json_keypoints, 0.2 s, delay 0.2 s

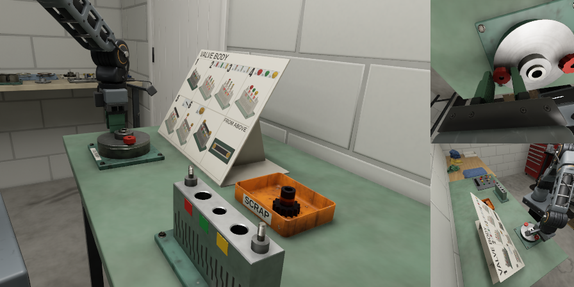R 461 279 64, 0 -1 -100, -20 -98 1, 33. Camera 154 -492 297, 62 72 -33, 77 -64 4
{"arm": {"points": [460.7, 280.4, 184.3, 466.2, 305.5, 64.1, 455.6, 253.3, 64.5]}}

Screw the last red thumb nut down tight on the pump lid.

{"arm": {"points": [461.3, 278.0, 183.6, 459.2, 296.0, 63.5, 462.5, 257.8, 63.8]}}
